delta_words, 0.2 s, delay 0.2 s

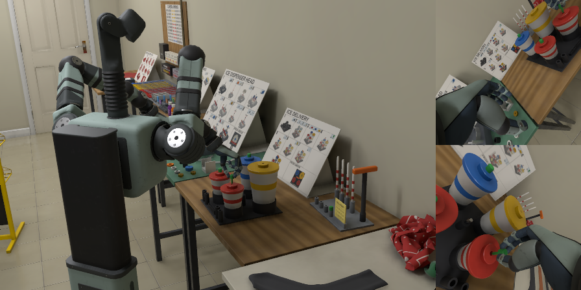R 18 645 1631, 3 98 -20, 100 -2 8, 9, tips 13 28 104, 20 49 105, 5 50 105, -8 35 50. L -240 585 1920, 0 100 3, -97 1 -25, 54, tips 13 -6 104, 18 -72 106, 3 -73 105, -10 -73 102. Base. Camera 813, -2 31 95, 100 5 0

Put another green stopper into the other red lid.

R down 12 close 9t500505499i499498500m500497499r500500501 L right 0 tipaway 0t500500500i500500500m500500500r500501500 B500500500
